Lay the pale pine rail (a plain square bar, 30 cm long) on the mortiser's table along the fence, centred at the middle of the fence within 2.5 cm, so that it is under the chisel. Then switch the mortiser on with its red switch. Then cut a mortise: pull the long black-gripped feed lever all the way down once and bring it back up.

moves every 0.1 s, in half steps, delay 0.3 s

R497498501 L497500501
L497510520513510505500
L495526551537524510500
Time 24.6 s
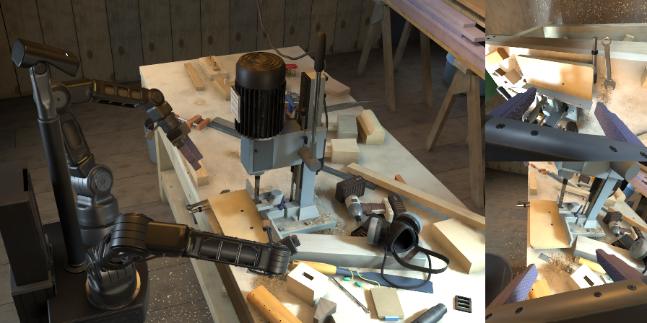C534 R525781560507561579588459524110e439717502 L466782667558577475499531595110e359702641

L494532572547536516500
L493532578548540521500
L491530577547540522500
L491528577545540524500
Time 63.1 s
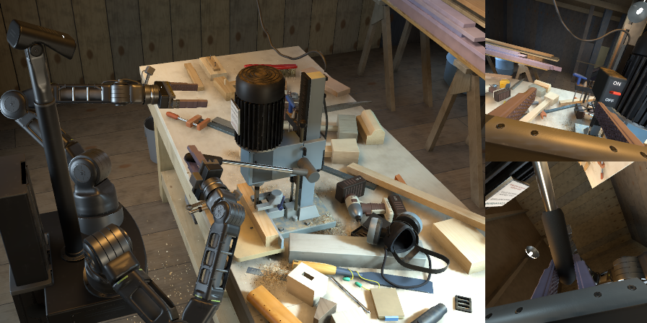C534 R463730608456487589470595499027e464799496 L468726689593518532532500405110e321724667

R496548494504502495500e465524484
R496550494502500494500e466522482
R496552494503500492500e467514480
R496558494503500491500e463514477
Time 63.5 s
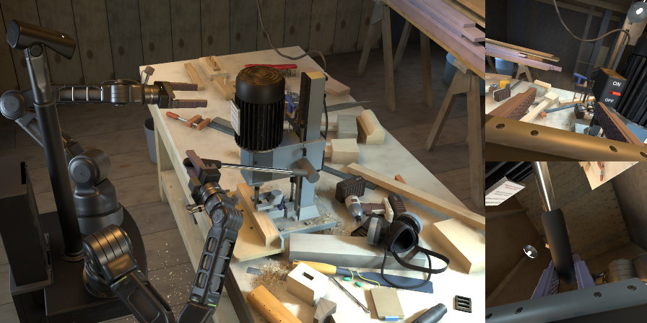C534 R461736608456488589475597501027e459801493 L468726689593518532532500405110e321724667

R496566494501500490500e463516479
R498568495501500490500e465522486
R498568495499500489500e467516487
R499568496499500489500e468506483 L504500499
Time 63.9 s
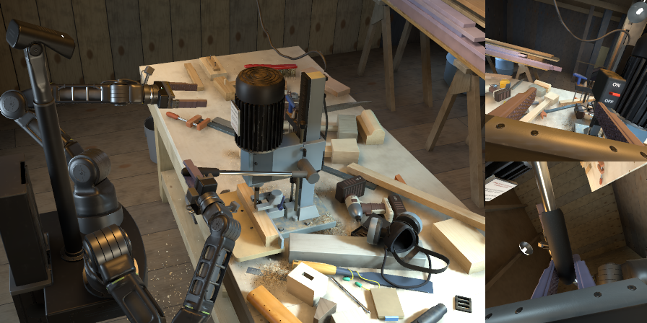C534 R460743607455488589481598504027e455802490 L468726689593517532532500405110e321724667

R501568496498500489500
R502568494496498488500
R504570495496498488500
R506570496496498488500
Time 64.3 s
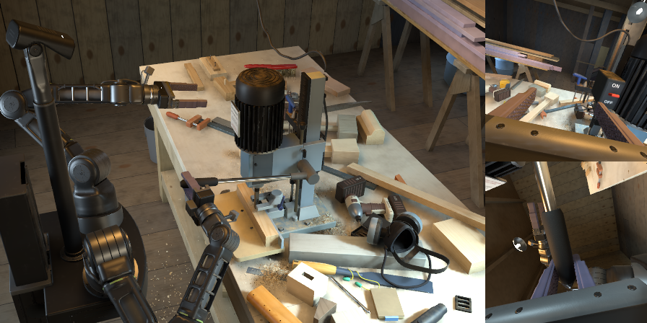C534 R458755607454490588492599506027e448805487 L468726689593517532532500405110e321724667

R506570496496498488500
R508570496496498488500
R510570497496498488500
R511570498494498487500e490498492
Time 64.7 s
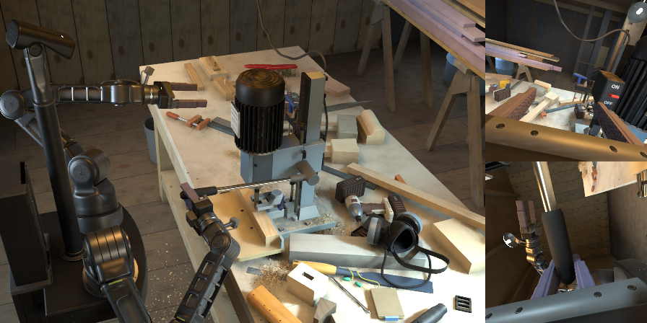C534 R457764607452494588500600506027e446808488 L468726689593517532532500405110e321724667

R511572498494498487500e494484485
R513570498494498487500e496488488
R515566499494498487500
R515562499493498489500
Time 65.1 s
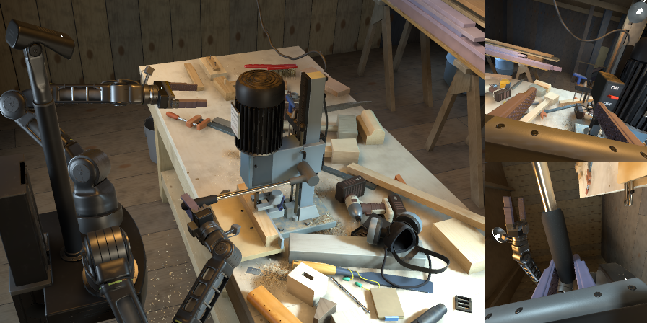C534 R458776607450500587511599506027e443809487 L468726689593517532532500405110e321724667

R515556499493500489500
R515550499492500491500
R513540498
hold
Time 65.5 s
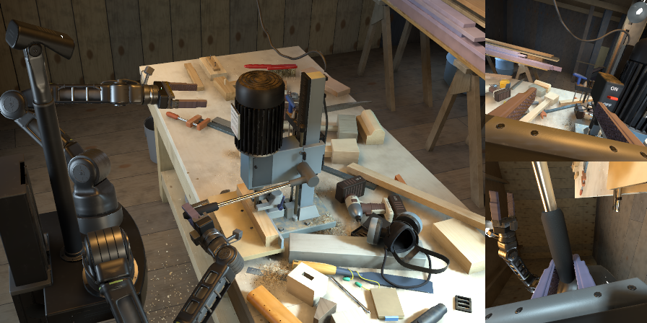C534 R459784607449504586519598506027e443809487 L468726689593517532532500405110e321724667

hold
hold
hold
hold
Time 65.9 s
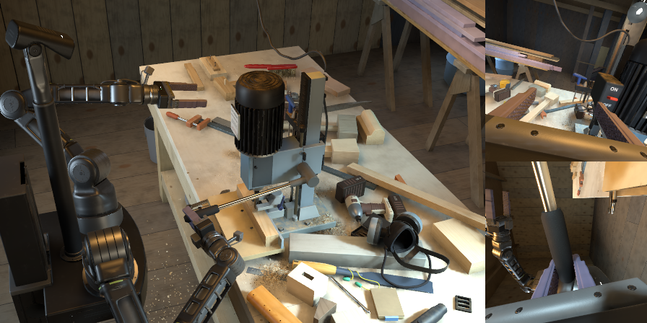C534 R459787607449506586521598506027e443809487 L468726689593517532532500405110e321724667

hold
hold
hold
hold
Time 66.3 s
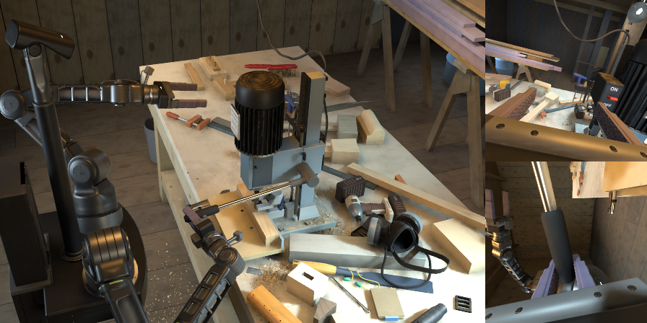C534 R459787607449506586521598506027e443809487 L468726689593517532532500405110e321724667

hold
hold
hold
hold
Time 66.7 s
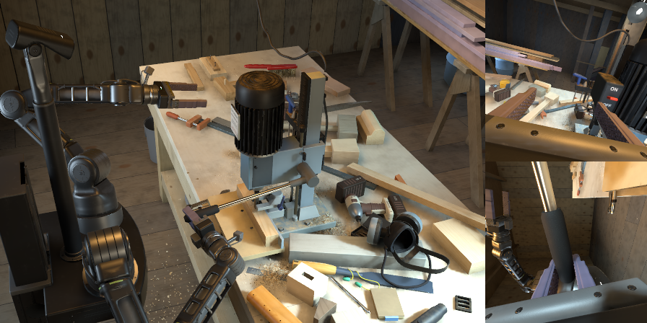C534 R459787607449506586521598506027e443809487 L468726689593517532532500405110e321724667

hold
hold
hold
hold
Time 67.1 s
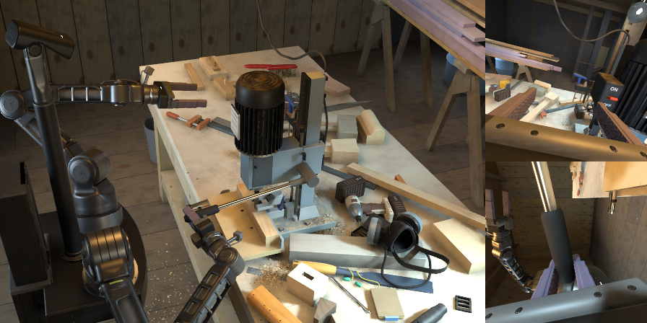C534 R459787607449506586521598506027e443809487 L468726689593517532532500405110e321724667

hold
hold
hold
hold
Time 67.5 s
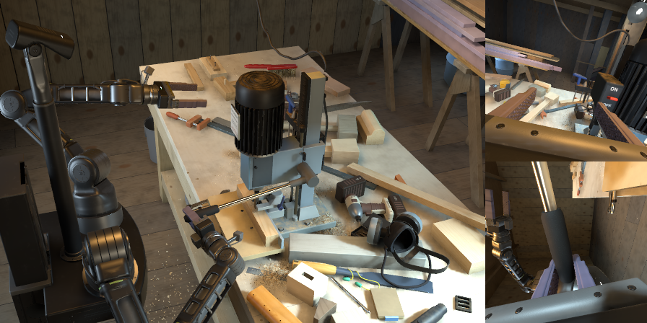C534 R459787607449506586521598506027e443809487 L468726689593517532532500405110e321724667

hold
hold
hold
hold
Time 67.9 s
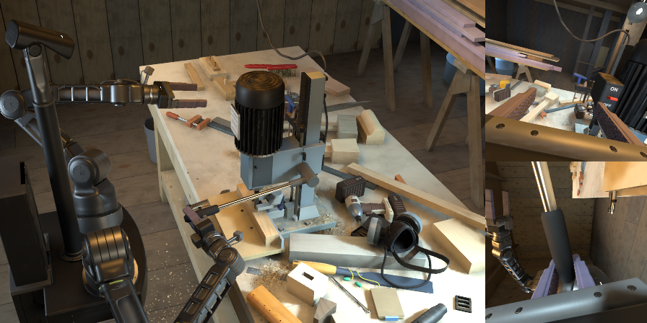C534 R459787607449506586521598506027e443809487 L468726689593517532532500405110e321724667

hold
hold
hold
hold
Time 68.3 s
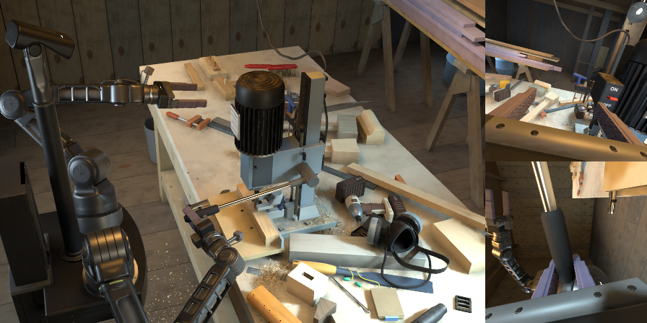C534 R459787607449506586521598506027e443809487 L468726689593517532532500405110e321724667

hold
hold
hold
hold
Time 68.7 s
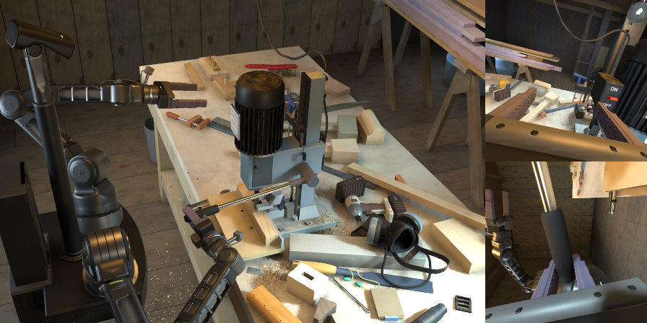C534 R459787607449506586521598506027e443809487 L468726689593517532532500405110e321724667

hold
hold
hold
hold
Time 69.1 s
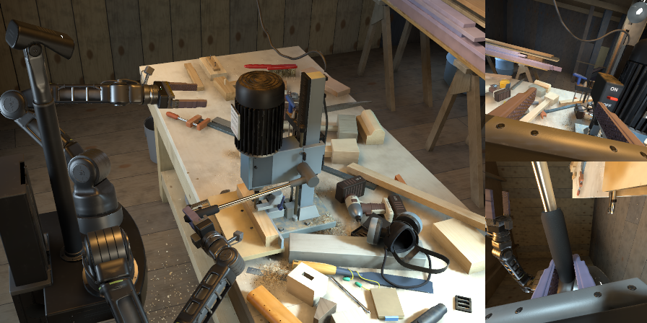C534 R459787607449506586521598506027e443809487 L468726689593517532532500405110e321724667

hold
hold
hold
hold
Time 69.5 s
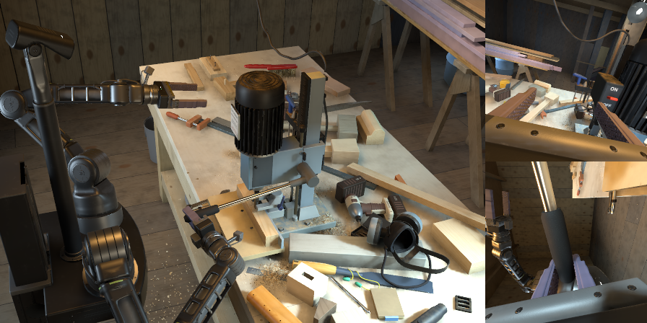C534 R459787607449506586521598506027e443809487 L468726689593517532532500405110e321724667

hold
hold
hold
hold
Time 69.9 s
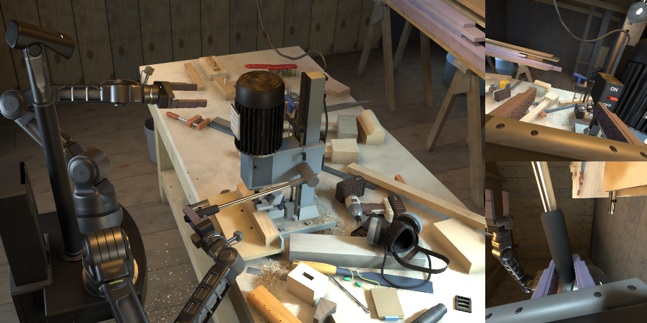C534 R459787607449506586521598506027e443809487 L468726689593517532532500405110e321724667

hold
hold
hold
hold
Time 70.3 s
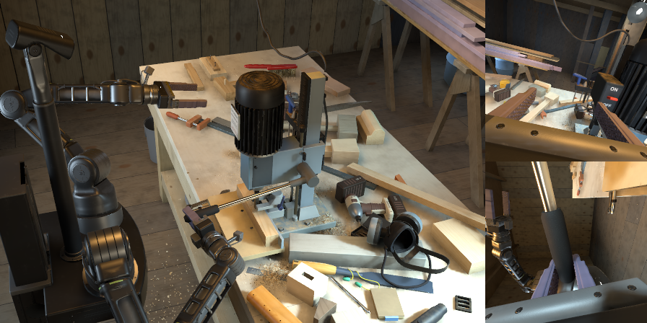C534 R459787607449506586521598506027e443809487 L468726689593517532532500405110e321724667

hold
R507492498496502507500
R503460497497504516500
R501442496499506521500
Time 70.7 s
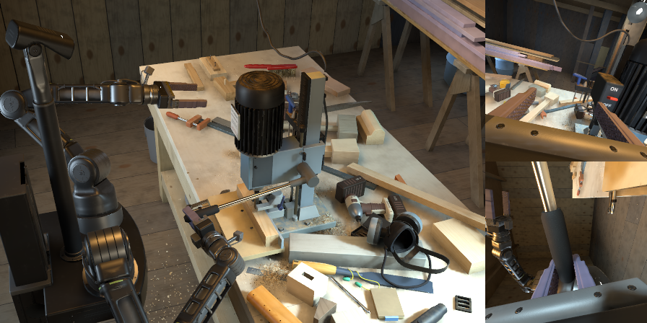C534 R459787607449506586521598506027e443809487 L468726689593517532532500405110e321724667

R501430498502506526500
R503426499504504525500
R506424500504504525500
R508422501504504525500
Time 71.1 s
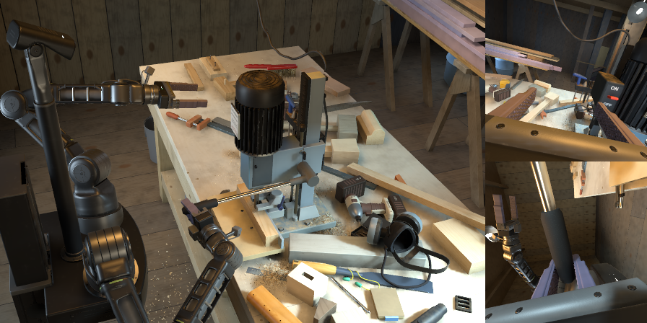C534 R458775606451502587509600503027e444805485 L468726689593517532532500405110e321724667

R510422501505504523500
R514422503505504523500
R516422503505504523500
R520422505503504522500
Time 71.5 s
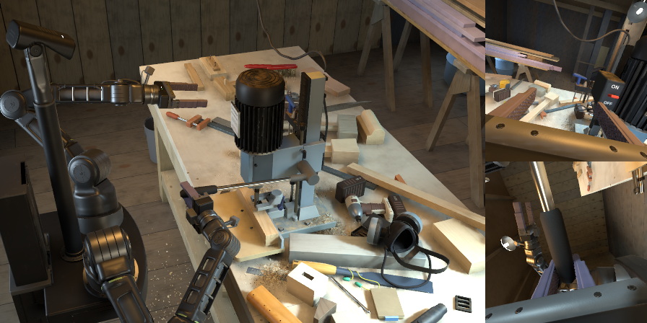C534 R458760607452496588494600501027e448801484 L468726689593517532532500405110e321724667

R522422503500504523500
R526422505500504523500
R528422505501502522500
R532422507500502523500
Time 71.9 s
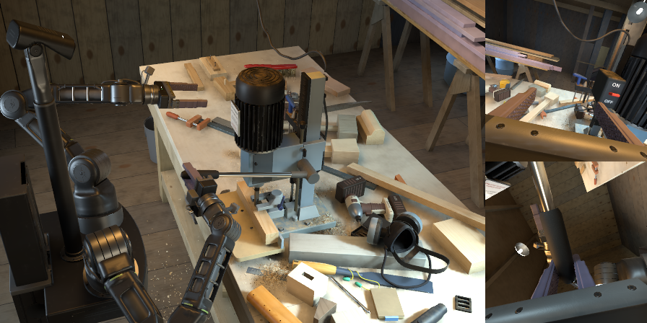C534 R460743607454491588479598499027e454793484 L468726689593517532532500405110e321724667

R535422508500502523500
R539422509500502523500
R543420510500502525500
R549418512500502525500
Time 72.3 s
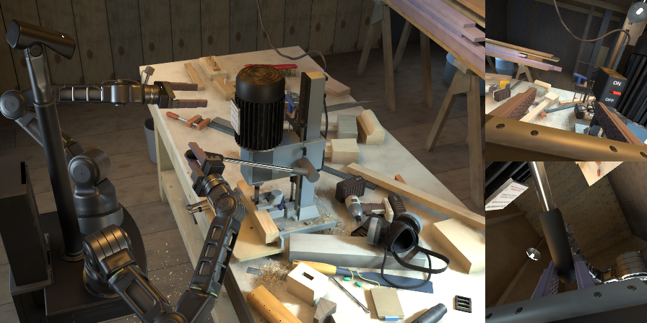C534 R465723609456487589462592494027e463778486 L468726689593517532532500405110e321724667

R554416514499504527500
R559416518501508528500
R565416520502510530500
R574414523504514531500
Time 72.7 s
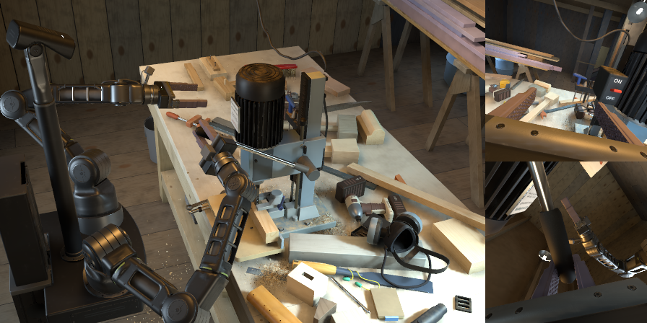C534 R472707611456484589448585490027e468769490 L468726689593517532532500405110e321724667

R580416527507520534500
R585420529507524534500
R590424528507524534500
R593430530507524534500
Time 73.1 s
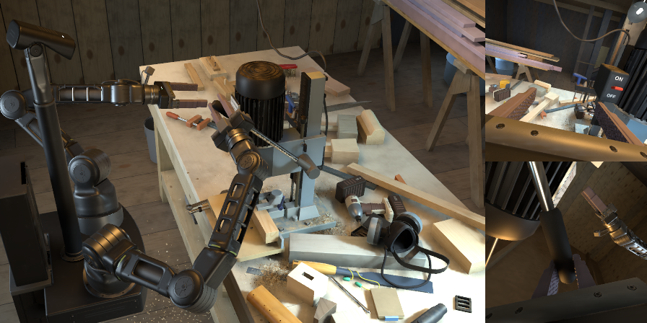C534 R487686616467476591428569493028e473753497 L468726688593518532532500405110e321724667

R599434532505526535500
R603442533503524535500
R605448534501522534500
R607456534499522534500
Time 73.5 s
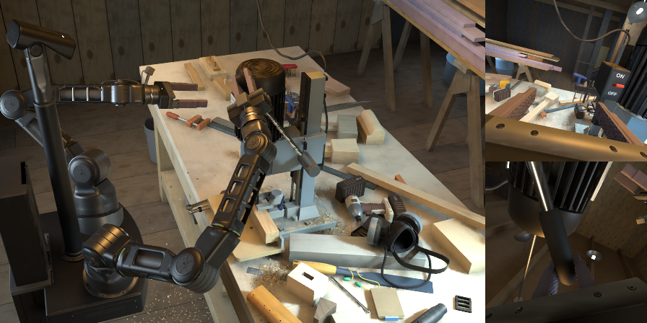C534 R503671622485468594415552504028e473744502 L468726689593518532532500405110e321724667

R610462535497524533500
R612470536498526531500
R610476535500526530500
R607482532503528528500
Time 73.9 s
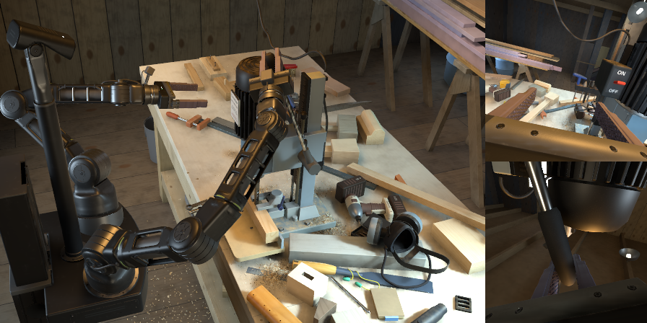C534 R524658629506468595406530516027e473729512 L468726688593518532532500405110e321724667

R602488530506530525500
R586496525508530520500
R566500518506526515500
R537504510
